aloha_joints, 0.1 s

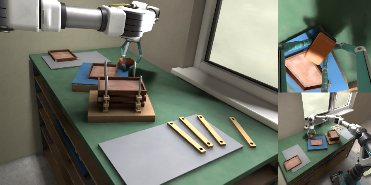R joints 81 69 -76 59 -88 89 -47, 573 -550 859, 2 13 -99, -81 -59 -9, 44, tips 0 -44 198, 15 14 196, -17 11 197. Torso joints 298. Base. Camera -606 -573 1290, 90 -4 -44, -1 -100 8
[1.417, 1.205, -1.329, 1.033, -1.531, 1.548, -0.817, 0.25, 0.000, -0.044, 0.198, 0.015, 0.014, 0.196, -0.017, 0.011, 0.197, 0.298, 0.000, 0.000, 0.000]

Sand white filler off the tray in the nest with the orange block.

[1.412, 1.209, -1.325, 1.009, -1.529, 1.555, -0.848, 0.17, 0.000, -0.005, 0.188, 0.019, -0.011, 0.193, -0.019, -0.009, 0.193, 0.298, 0.000, 0.000, 0.000]
